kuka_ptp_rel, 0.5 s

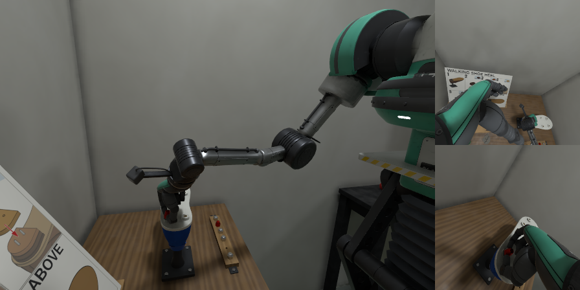R joints 27 10 -24 77 -19 -99 88, 522 -246 170, 0 0 -100, 29 -96 0, 7, tips 17 31 106, 18 62 108, 7 43 63, -10 42 57, -22 41 52. L joints 71 18 -25 100 57 -106 85, 498 30 646, -4 -73 -68, -93 -22 29, 96, tips 15 12 123, 21 -106 124, 4 -106 125, -13 -107 122, -28 -104 102. Torso joints 428. Base. Camera 514 262 494, -23 -94 -24, -97 23 2

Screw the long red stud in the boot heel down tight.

R: PTP_REL {A1 -7.66, A2 21.02, A3 -3.21, A4 14.91, A5 30.18, A6 29.98, A7 -43.68}
R: GRIP(13.0)
R: SET_thumb({thumb_x -0.2, thumb_y -2.7, thumb_z 0.1})
R: SET_index({index_x -1.0, index_y 3.6, index_z -0.2})
R: SET_middle({middle_x 0.0, middle_y -0.1, middle_z 10.3})
R: SET_ring({ring_x 0.0, ring_y -1.0, ring_z 4.0})
R: SET_little({little_x 0.3, little_y -2.0, little_z 4.3})
L: PTP_REL {A1 0.07, A2 -0.02, A3 0.00, A4 -0.21, A5 0.01, A6 0.05, A7 -0.11}
